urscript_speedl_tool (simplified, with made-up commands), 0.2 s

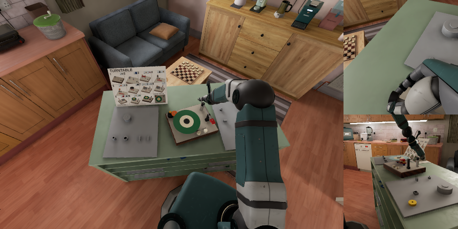R 205 780 607, -58 69 43, 81 52 26, 9, tips 17 30 125, 16 62 126, 6 45 63. Base. Head 32 58. Camera 903, 0 85 53, 100 0 0

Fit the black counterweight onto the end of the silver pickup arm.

speedl(in_tool([-0.014, 0.000, -0.010, 0.00, 0.00, 0.00]), a=5)
rq_move(255)
set_thumb([0.000, 0.000, 0.000])
set_index([0.000, 0.000, 0.000])
set_middle([0.000, 0.000, 0.000])
set_base([0.000, 0.000, 0.00])
set_head([0.00, 0.00])
